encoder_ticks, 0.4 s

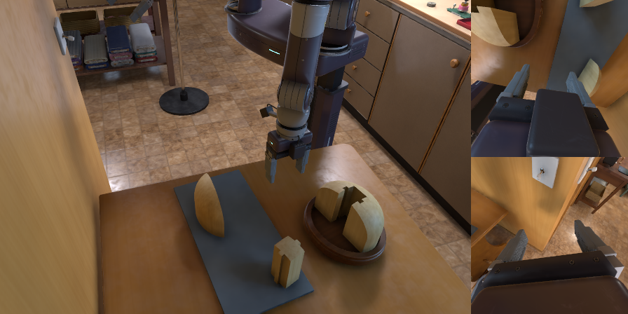R joints 49 8 21 131 114 46 0, 416 -372 408, 83 4 -55, 25 -91 32, 94. L joints 28 45 7 117 -1 11 48, 362 353 194, 0 0 -100, 97 -24 0, 76. Torso joints 830. Base. Camera 878 796 816, -47 -59 -65, -78 62 1
2600,2136,2287,3535,3349,2566,2050,94,2372,2556,2132,3383,2038,2168,2599,76,830,0,0,2048

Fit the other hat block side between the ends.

2601,2137,2286,3535,3347,2567,2051,94,2200,2636,2107,3257,2102,2222,2676,76,830,0,0,2048
